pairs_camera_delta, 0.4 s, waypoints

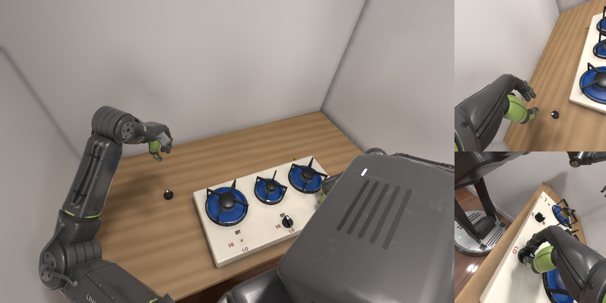R 361 189 810, -6 67 74, -92 25 -29, 7, tips 16 36 124, 24 58 125, 7 59 125, -10 43 56, -22 42 51. L -196 5 684, -4 67 74, -32 70 -64, 20, tips 15 -29 125, 24 -64 125, 6 -65 125, -10 -40 66, -21 -39 60. Base. Camera 799, 3 -67 -74

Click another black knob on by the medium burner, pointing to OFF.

R: position x=+0 y=-2 z=-2 rotation rx=-0.6 ry=-0.5 rz=+0.2 grip=-7 thumb thumb_x=+4 thumb_y=+34 thumb_z=-16 index index_x=-3 index_y=-16 index_z=-7 middle middle_x=-1 middle_y=-15 middle_z=-8 ring ring_x=+0 ring_y=-1 ring_z=+1 little little_x=+1 little_y=-1 little_z=+1 | L: position x=+1 y=-2 z=+3 rotation rx=-0.2 ry=+0.0 rz=+0.0 grip=-1 thumb thumb_x=-1 thumb_y=-1 thumb_z=-1 index index_x=+0 index_y=+0 index_z=+0 middle middle_x=+0 middle_y=+0 middle_z=+0 ring ring_x=+0 ring_y=+0 ring_z=+0 little little_x=+0 little_y=+0 little_z=+0 | base forward=+0 left=+0 turn_left=+0.0
